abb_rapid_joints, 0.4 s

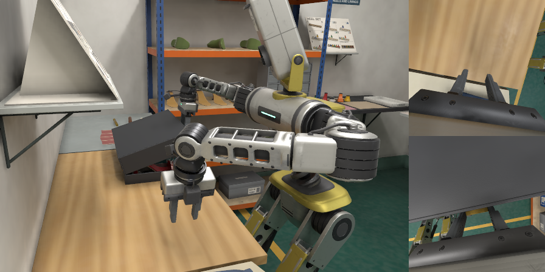R joints 106 119 -88 134 -86 102 22, 219 -436 137, 10 -1 -100, -11 -99 0, 50. L joints 103 50 -102 97 -69 76 -52, 460 184 123, -3 -29 -96, -99 11 0, 41. Torso joints 340. Base. Camera 710 824 531, -40 -87 -30, -91 41 2
T_ROB_R: MoveAbsJ [106.1,118.7,-88.1,134.4,-86.4,101.7,22.2], vmax, fine, tool0;
T_ROB_R: g_MoveTo 50.0;
T_ROB_L: MoveAbsJ [102.5,50.1,-101.6,97.2,-69.0,76.2,-52.0], vmax, fine, tool0;
T_ROB_L: g_MoveTo 40.5;
Set_torso [340.1];
Set_base [0.0,0.0,0.0];

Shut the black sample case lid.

T_ROB_R: MoveAbsJ [100.8,121.7,-95.6,136.2,-92.7,93.8,21.3], vmax, fine, tool0;
T_ROB_R: g_MoveTo 39.7;
T_ROB_L: MoveAbsJ [102.6,50.1,-101.6,97.2,-69.0,76.3,-52.0], vmax, fine, tool0;
Set_torso [338.8];
Set_base [0.1,0.0,0.0];
